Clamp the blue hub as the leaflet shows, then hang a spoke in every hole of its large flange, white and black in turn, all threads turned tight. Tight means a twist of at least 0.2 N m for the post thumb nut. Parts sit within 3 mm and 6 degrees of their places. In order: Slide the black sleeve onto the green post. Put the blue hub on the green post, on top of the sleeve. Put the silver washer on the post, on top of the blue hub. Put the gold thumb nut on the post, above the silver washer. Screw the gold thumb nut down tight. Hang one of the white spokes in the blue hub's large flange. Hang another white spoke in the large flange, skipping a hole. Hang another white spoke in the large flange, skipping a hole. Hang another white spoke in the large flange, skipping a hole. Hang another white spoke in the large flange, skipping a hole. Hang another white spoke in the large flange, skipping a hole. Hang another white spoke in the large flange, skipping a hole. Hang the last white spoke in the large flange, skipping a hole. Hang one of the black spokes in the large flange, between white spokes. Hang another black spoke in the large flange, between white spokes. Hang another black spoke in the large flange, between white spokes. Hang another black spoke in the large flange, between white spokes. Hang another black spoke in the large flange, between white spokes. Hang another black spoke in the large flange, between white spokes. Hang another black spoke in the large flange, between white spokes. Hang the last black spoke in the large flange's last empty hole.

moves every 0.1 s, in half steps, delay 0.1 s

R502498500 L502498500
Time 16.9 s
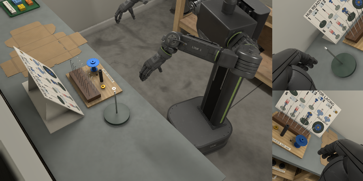C549 R482719568500600500407500462081t513490603i518589604m503590605r489590602l476588586e549662637 L514718461500600500593500538080t513510603i518411604m503410605r489410602l476412586e602674431

R502494500 L502494500
R502480500e498482498 L502480500e498482500
R504462500e498464498 L504462500e498464500
R504444500e498448498 L504444500e498448500
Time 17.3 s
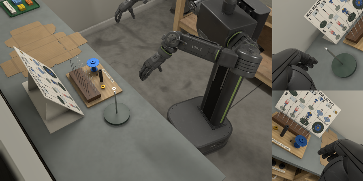C549 R482716568500600500407500462081t513490603i518589604m503590605r489590602l476588586e549660637 L514715461500600500593500538080t513510603i518411604m503410605r489410602l476412586e602671431

R504436500e500442498 L504436500e498444502
R502436500e500444498 L502436500e498444502
R502444500e498446498 L502446500e498448502
R502460500e496452498 L502460500e496454500
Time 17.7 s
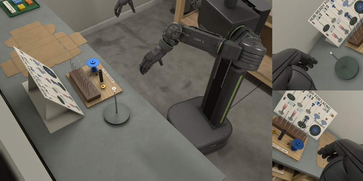C549 R482706568500600500407500462081t513490603i518589604m503590605r489590602l476588586e549651637 L514705461500600500593500538080t513510603i518411604m503410605r489410602l476412586e602662431

hold
hold
hold
hold
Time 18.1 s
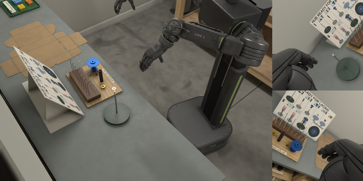C549 R482704568500600500407500462081t513490603i518589604m503590605r489590602l476588586e549647637 L514703461500600500593500538080t513510603i518411604m503410605r489410602l476412586e601658431

B501501502
B506505511
B514512524
B522520538
L498506486 B528526550
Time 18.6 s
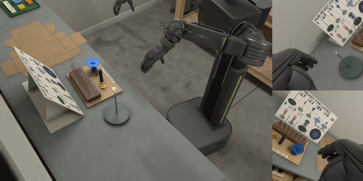C549 R480704562500600499409500459081t513490603i518589604m503590605r489590602l476588586e544647631 L516702456500600499591500541080t513510603i518411604m503410605r489410602l476412586e604658427

B533532561
B537536568
B540538572
B540539574
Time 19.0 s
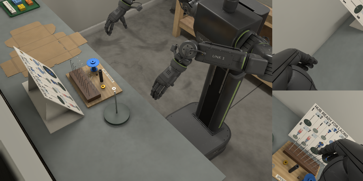C549 R472704510500600500419501442081t513490603i518589604m503590605r489590602l476588586e518647587 L528703413500600500581500558080t513510603i518411604m503410605r489410602l476412586e623658402

B539539572
B537536567
B533531560
B527526551
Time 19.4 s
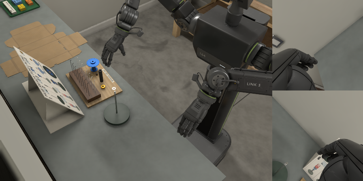C549 R476704457500600500433501426081t513490603i518589604m503590605r489590602l476588586e505647544 L550703374500600500567500574080t513510603i518411604m503410605r489410602l476412586e645658384

B521520538
B514512524
B506505510
hold
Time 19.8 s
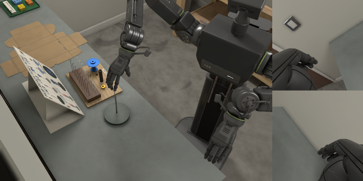C549 R482703433500600501440501420081t513490603i518589604m503590605r489590602l476588586e502647528 L564703358500600501560500580080t513510603i518411604m503410605r489410602l476412586e654658378

hold
hold
hold
hold
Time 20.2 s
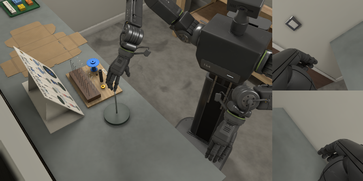C549 R481704434500600500440500420081t513490603i518589604m503590605r489590602l476588586e502647527 L564702359500600500560500580080t513510603i518411604m503410605r489410602l476412586e654658378

hold
hold
hold
hold
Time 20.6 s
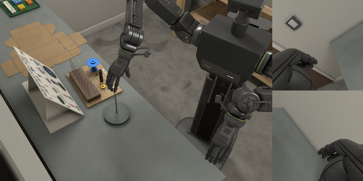C549 R481704433500600500440500420081t513490603i518589604m503590605r489590602l476588586e502647527 L564703358500600500560500580080t513510603i518411604m503410605r489410602l476412586e654658378

hold
hold
R493510522500506500500t500502501i500498501m500497500r500497500l500498501
R482524545500512500500t500508501i500492501m500492500r500492500l500494503
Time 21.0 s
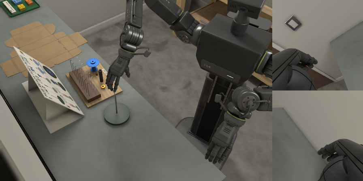C549 R481704433500600500440500420081t513490603i518589604m503590605r489590602l476588586e502647527 L564703358500600500560500580080t513510603i518411604m503410605r489410602l476412586e654658378

R469542579500520500500t500511501i500488501m500488500r500488500l500492504
R458554601500526500500t500512500i500488500m500488500r500488500
R452564614500530500500t500512500i500489500m500488500r500488500l501494503
R450568618500530500500t500512500i500489500m500488500r500488500l501491502e505574590
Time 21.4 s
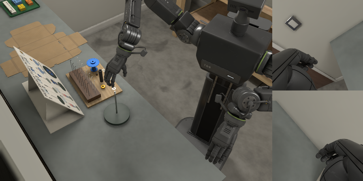C549 R476710444500600500433500426064t513501605i518577605m503578605r490578602l476580590e501653536 L564703358500600500560500580080t513510603i518411604m503410605r489410602l476412586e654658378

R452570618502530500500t500503500i500499500m500498500r500494500l500491502e517560583
R454570618502532502500t501513499i500494500m500497500r500495500l500491500e532530569
R454568620502532502500t500501500i500498500m500497500r500498500l499502499e542500555
R452568622502532502500t500504500i500495500m500495500r500497500l500502498e545482542
